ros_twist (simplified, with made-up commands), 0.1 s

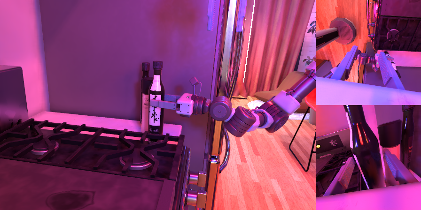R 726 -40 160, 99 -14 1, -14 -99 0, 75. L 532 187 407, 0 0 -100, 98 -20 0, 53. Camera 574 792 405, 17 -94 -30, -98 -18 4

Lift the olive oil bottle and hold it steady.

right_twist: {linear: {x: 0.008, y: 0.000, z: -0.006}, angular: {x: 0.00, y: 0.00, z: 0.00}}
right_gripper: {position: 0.075}
left_twist: {linear: {x: 0.000, y: 0.000, z: 0.000}, angular: {x: 0.00, y: 0.00, z: 0.00}}
left_gripper: {position: 0.053}
